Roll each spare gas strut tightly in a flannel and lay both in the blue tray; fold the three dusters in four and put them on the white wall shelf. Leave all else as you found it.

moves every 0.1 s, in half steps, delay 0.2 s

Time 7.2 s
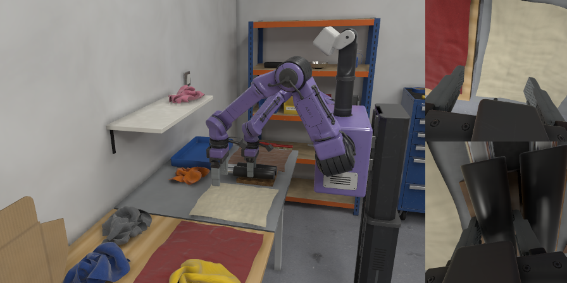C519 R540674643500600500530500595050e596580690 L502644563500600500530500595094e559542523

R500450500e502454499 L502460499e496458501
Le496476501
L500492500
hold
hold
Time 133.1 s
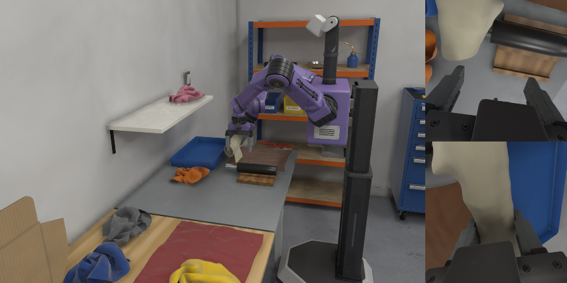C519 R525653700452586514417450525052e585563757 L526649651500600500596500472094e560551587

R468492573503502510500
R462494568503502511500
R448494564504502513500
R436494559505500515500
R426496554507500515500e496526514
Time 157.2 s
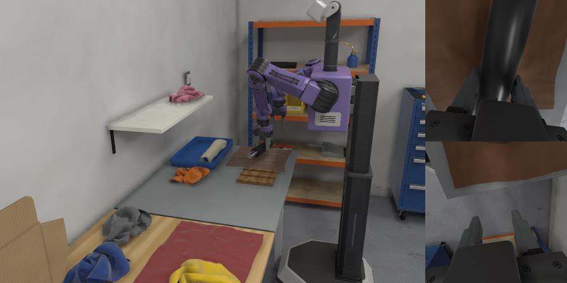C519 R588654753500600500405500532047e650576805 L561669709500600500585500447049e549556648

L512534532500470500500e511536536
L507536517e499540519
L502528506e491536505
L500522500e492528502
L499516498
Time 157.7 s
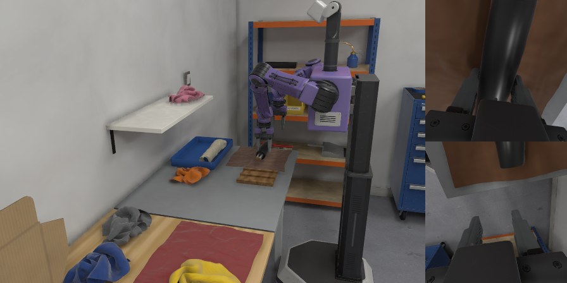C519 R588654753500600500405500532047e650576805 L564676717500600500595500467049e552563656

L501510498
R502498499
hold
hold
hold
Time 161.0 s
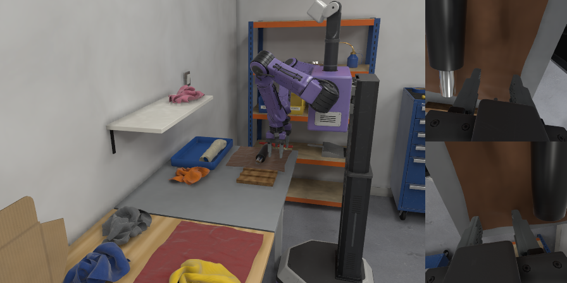C519 R591676731500600500405500532047e613574798 L576674689500600500595500468046e553549648

R506534484 L506544494e485544511
R503528495 L502534499e479542500
R501516498 L498520501
R500508500
hold
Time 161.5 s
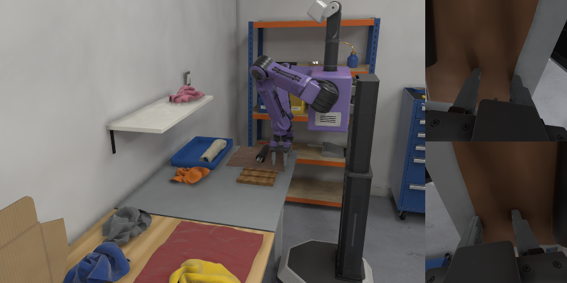C519 R593683725500600500405500532047e605581793 L579683684500600500595500468046e552556651

R500502500500500500497 L499502498500500500497
L500502500500500500490
R500502500 L500502500500500500490
L500502500500500500490
hold
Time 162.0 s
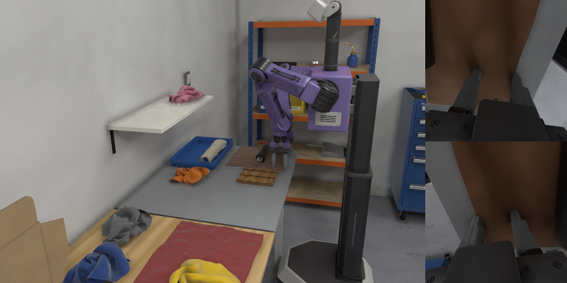C519 R593683725500600500405500532044e604581793 L579683684500600500595500468046e551557651

hold
R500502500500500500503 L498502499500500500509
hold
hold
R500502500500500500490 L500502500500500500492
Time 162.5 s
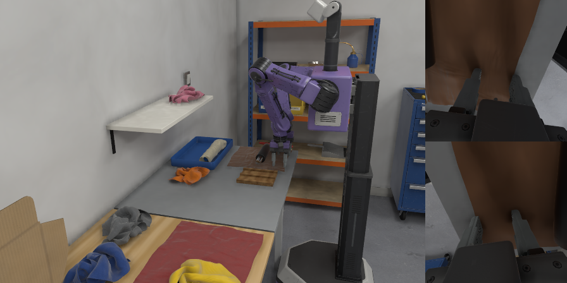C519 R593683725500600500405500532047e604581793 L579683684500600500595500468045e551557651

hold
hold
hold
R501502502500500500492 L500502500500500500491
hold
R501502502500500500492 L500502500500500500492
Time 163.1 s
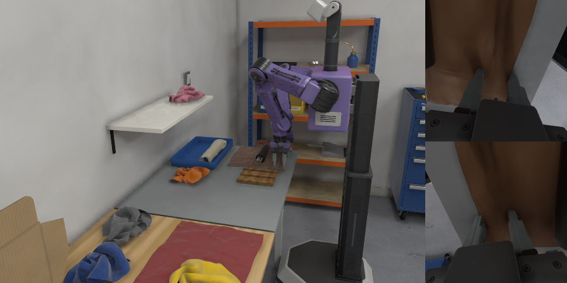C519 R593683725500600500405500532037e604581793 L579683684500600500595500468037e551557651

hold
R500502500500500500490 L500502500500500500491
hold
R500502500500500500496 L500502500500500500495
hold
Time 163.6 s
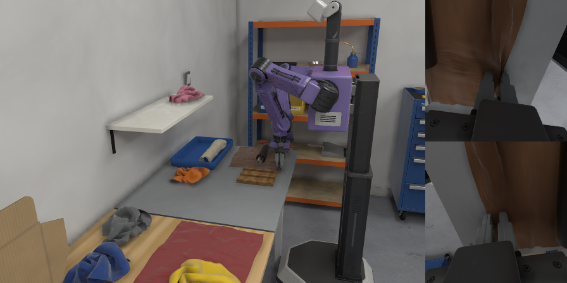C519 R593683725500600500405500532011e605581793 L579683684500600500595500468012e551557651

R500502500500500500497 L499502498
hold
R501502502500500500507
hold
hold
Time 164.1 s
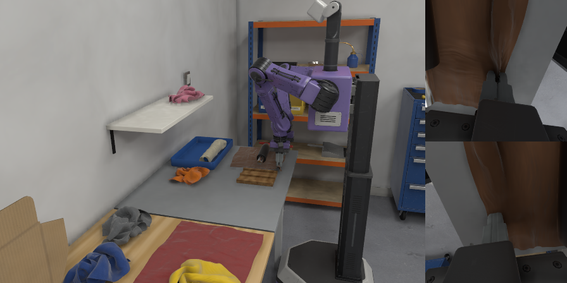C519 R593683725500600500405500532000e604581793 L579683684500600501595500468005e551557651

hold
R500502500500500500495 L500502500500500500495
hold
hold
hold
hold
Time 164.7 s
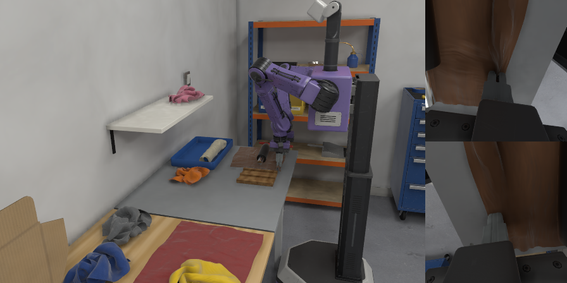C519 R593683725500600500405500532000e605581793 L579683684500600501595500468002e551557651

hold
R498490501
R496480501500500500526
R492476502
R490480501500500500540
R491486498502500499526
R491488497
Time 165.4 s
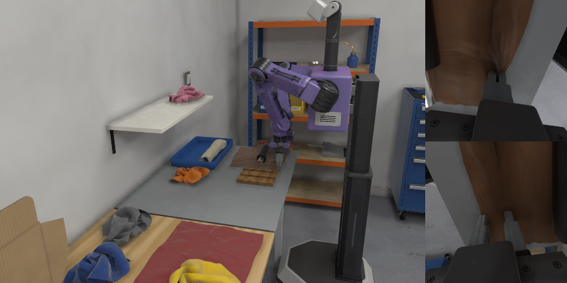C519 R592681725500600500405500532039e605579794 L579683684500600501595500468002e551557651

R493492498
hold
hold
hold
R493512498500500500497
R488522495499500498500
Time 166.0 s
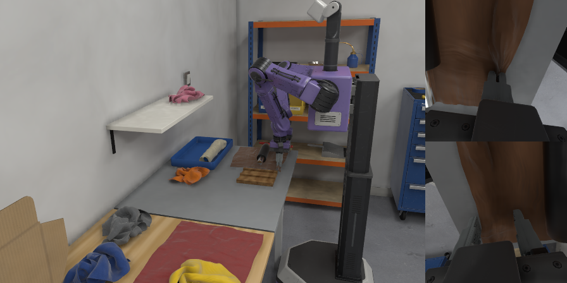C519 R591679725500600500405500532052e604577793 L579683684500600501595500468002e551557651

R490530495
R495528497
hold
hold
R500504500
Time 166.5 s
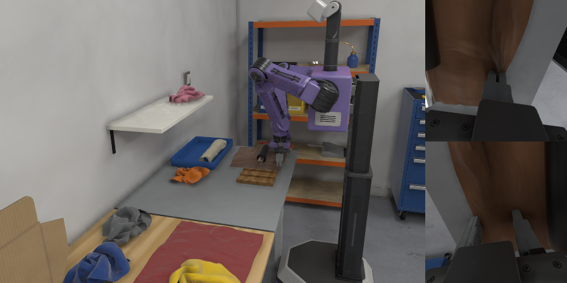C519 R589683724501600500405501532049e602580791 L579683684500600501595500468002e551557651

R500504500500500500493
hold
hold
hold
R500504500500500500492
hold
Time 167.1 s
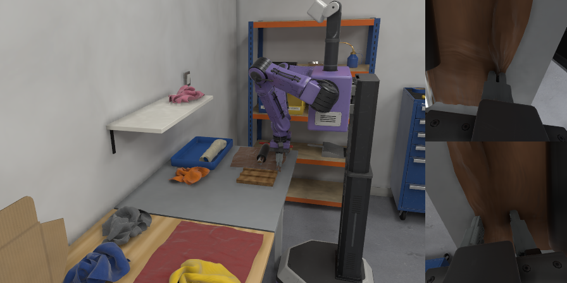C519 R589684724501600500405500532042e602580791 L579683684500600501595500468002e551557651

R501504502500500500492
hold
R501504502500500500493
hold
hold
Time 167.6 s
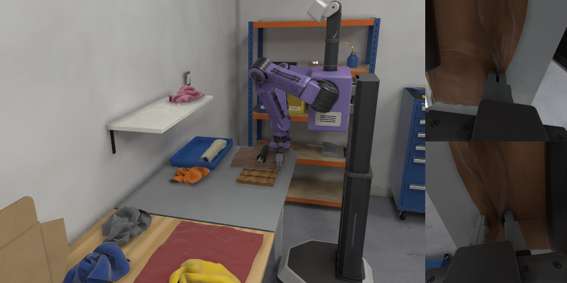C519 R589684724501600500405501532027e602580791 L579683684500600501595500468002e551557651

hold
hold
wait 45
R500504500500500500492
hold
hold
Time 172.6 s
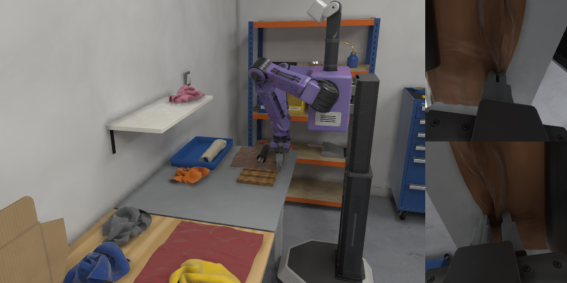C519 R589684724501600500405501532020e602580791 L579683684500600501595500468002e551557651

hold
R501504502500500500494
hold
R502504501500500500495
hold
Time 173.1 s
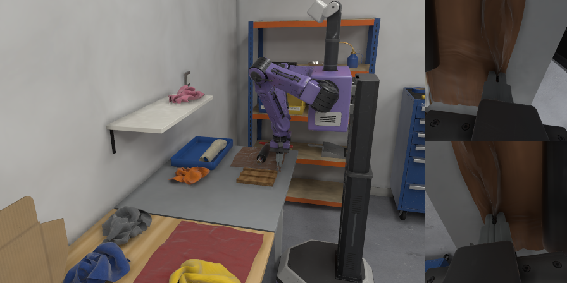C519 R589683724500600500405500532004e602580791 L579683684500600501595500468002e551557651

hold
hold
R499490502e507498504 L496490499
R495478504e511488507 L492478500
R490466503e510478505 L487466504
R487460504e509472503 L485462505
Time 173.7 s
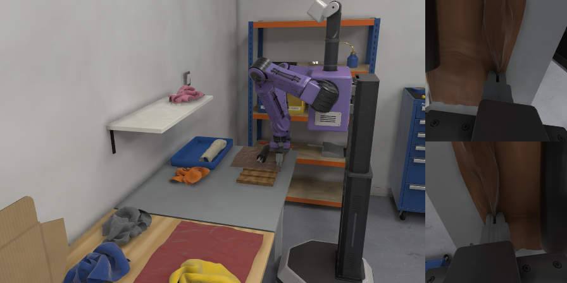C519 R589683724500600500405500532002e602580792 L579683684500600501595500468002e551556651

R480458504e512472507 L479460506
R475458506 L471460509
R471462509 L466462510
R467466510 L462464512
R464470511 L460470512
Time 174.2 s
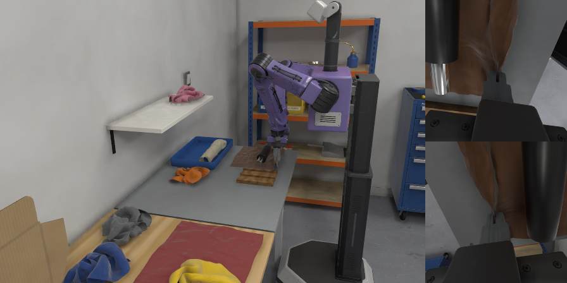C519 R586675725500600500405500532002e605575793 L575676685500600501595500468002e550551645

R460474512 L456474513
R458480513 L456482513
R456486513 L454486514
R458492513498502492500e495500497 L456492513498500492500
R460496512496502487500e490506495 L456496513496500487500e471538467
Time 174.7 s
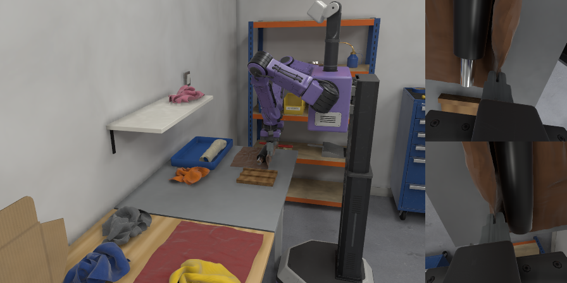C519 R578669728500600500405500532002e606570793 L567669688500600501595500468002e548549638

R462500512494500481500 L460500512494500479500e466550464
R464504511494500479500 L464504511493500477500e470554471
R467504510493500477500 L467504510493500477500
R473504508493500477500 L473504508494500479500
R479504506493500477500 L477504507494500479500
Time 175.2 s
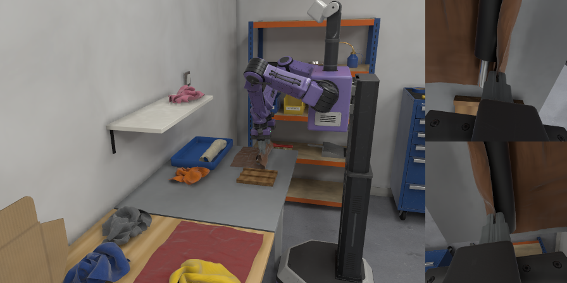C519 R570668730510599497406510532002e604571792 L558668691510599497594490468002e543556632

R481504506493500477500 L481504506493500477500
R481504506493500477500 L481504506493500477500
R483502505494500479500 L483504505493500477500
R489500503495500485500
R494500502
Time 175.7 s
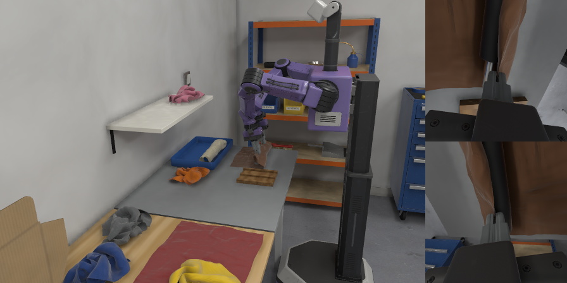C519 R565669732526596492409528531002e599573789 L553669692526596492591473469002e540565630

L500500500
hold
L500500500
hold
L500500500499500498500
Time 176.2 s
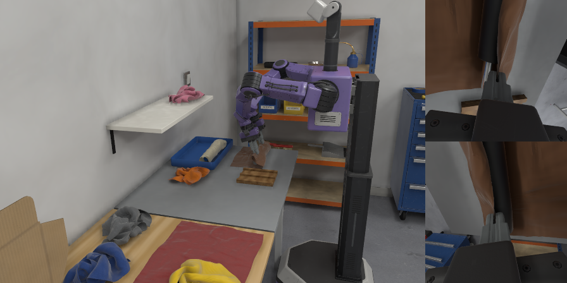C519 R563669732533594490411534530002e597574787 L551669693532594490589466470002e539568630

L500500500
R498500501 L496500501
R494500502 L492502502
R490502503 L489504503
R489502503 L489504503
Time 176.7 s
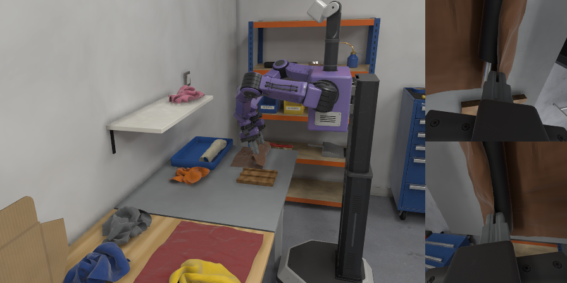C519 R563669732533594490411534530002e597574787 L551669693533594490589466470002e539569630

L492502502
hold
L498500501
hold
hold
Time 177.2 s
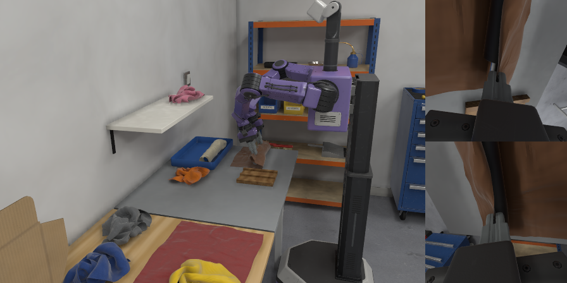C519 R562670733533594490411534530002e597575787 L549670693533594490589466470002e539570631

hold
R494500502500500500510
R489502503500500500523
R485502505
R481502506500500500507
R475500508
R471500509500500500508
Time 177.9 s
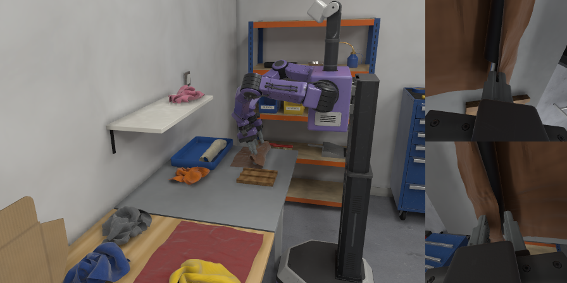C519 R560670733533594490411534530025e596575786 L549670693533594490589466470002e539570631

R471496509e491506492
R471490509501500502510e494506495
R477478507503502510500
R485468505505500517510
R496460501508500525500
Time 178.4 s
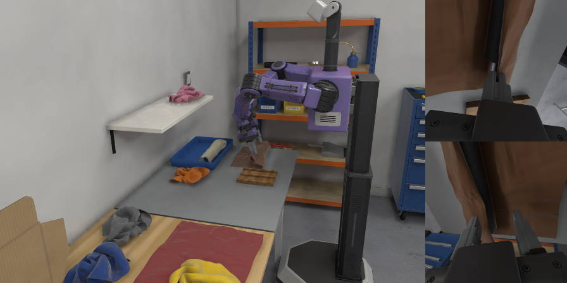C519 R554669735533594490411534530050e594576785 L549670693533594490589466470002e539570631

R510458499509500529514
R527466498509500529500
R541476496509500529514
R553484494508500527500e549480531
R558490493508500527500
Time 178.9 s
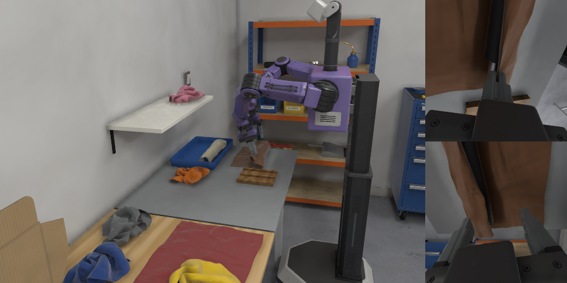C519 R554662736517598495407517532074e600569789 L549670693533594490589466470002e539570631

R544494493
R525498494
R508500498501500502500
hold
hold
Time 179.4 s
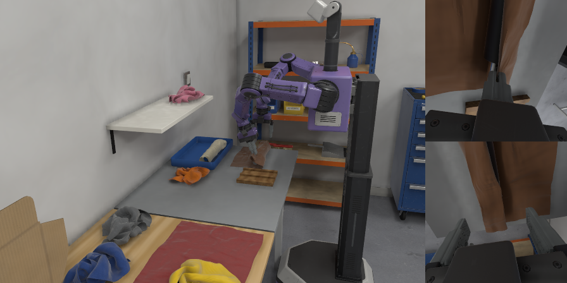C519 R564660734500600500405500533088e608566794 L549670693533594490589466470002e539570631

hold
hold
R498518492
R495538485
R496552478
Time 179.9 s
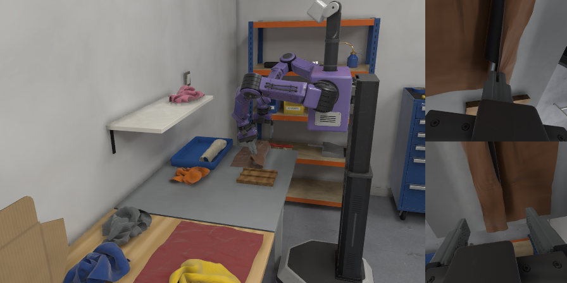C519 R564660734500600500405500532088e608566794 L549670693533594490589466470002e539570631

R495558476
R495562483e468534485
R493560492e476540489
R488538502
R481510506
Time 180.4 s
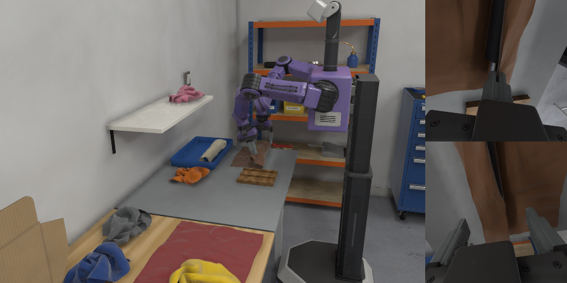C519 R563670731501600500405501532088e601570790 L549670693533594490589466470002e539570631

R477488507
R477476507
R477474507
R475478508
R471484509
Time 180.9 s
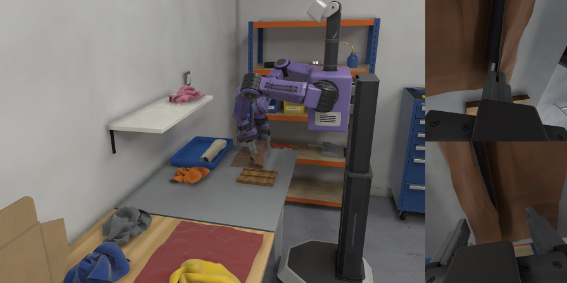C519 R559673731501600500405501532088e600572789 L549670693533594490589466470002e539570631

R469490509
R464496511
R458500513
R454510514e487516491
R452516515e484524490
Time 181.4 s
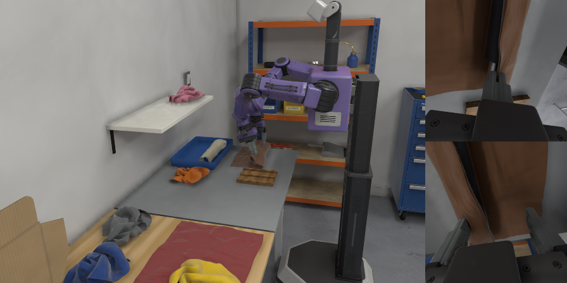C519 R553670733501600500405501532088e599571788 L549670693533594490589466470002e539570631

R458524513
R464518513
R483488512
R501452510
R530436503
